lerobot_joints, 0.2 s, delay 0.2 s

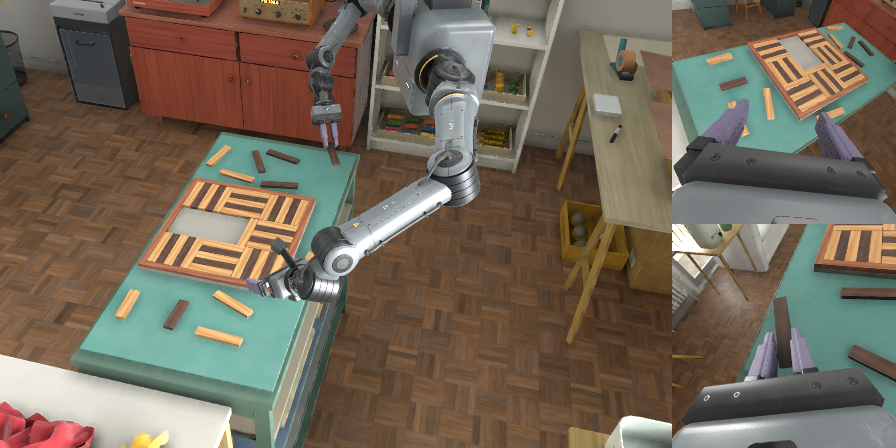R joints 26 73 -67 126 -36 10 -150, 262 -142 81, -6 79 -61, 100 7 0, 22. L joints 95 80 -114 66 -45 59 -146, 499 548 215, 41 -71 -57, -87 -50 0, 94. Torso joints 466. Base. Camera 533 1510 1234, -13 -73 -67, -99 15 4
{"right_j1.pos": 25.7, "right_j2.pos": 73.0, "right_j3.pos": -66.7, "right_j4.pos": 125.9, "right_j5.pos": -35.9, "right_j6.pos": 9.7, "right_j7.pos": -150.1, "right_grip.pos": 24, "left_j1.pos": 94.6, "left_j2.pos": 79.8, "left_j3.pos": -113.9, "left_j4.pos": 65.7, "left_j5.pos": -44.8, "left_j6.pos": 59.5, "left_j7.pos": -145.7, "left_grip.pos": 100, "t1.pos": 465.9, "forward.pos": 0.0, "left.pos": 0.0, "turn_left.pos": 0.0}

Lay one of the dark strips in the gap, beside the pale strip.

{"right_j1.pos": 31.3, "right_j2.pos": 61.6, "right_j3.pos": -64.3, "right_j4.pos": 123.2, "right_j5.pos": -39.9, "right_j6.pos": 1.3, "right_j7.pos": -139.8, "right_grip.pos": 17, "left_j1.pos": 94.6, "left_j2.pos": 79.9, "left_j3.pos": -113.9, "left_j4.pos": 65.8, "left_j5.pos": -44.8, "left_j6.pos": 59.4, "left_j7.pos": -145.7, "left_grip.pos": 100, "t1.pos": 465.8, "forward.pos": 0.2, "left.pos": -0.1, "turn_left.pos": 0.0}
